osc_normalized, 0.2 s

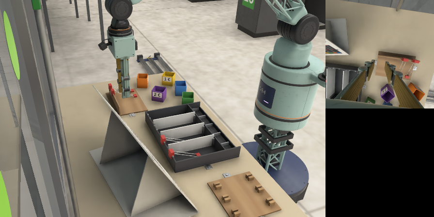R 894 28 118, -1 1 -100, 0 -100 -1, 42. Camera 1158 1164 754, -30 -79 -53, -94 35 1

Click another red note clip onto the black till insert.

[0.059, -0.266, -0.005, 0.000, 0.000, 0.000, 0.52]
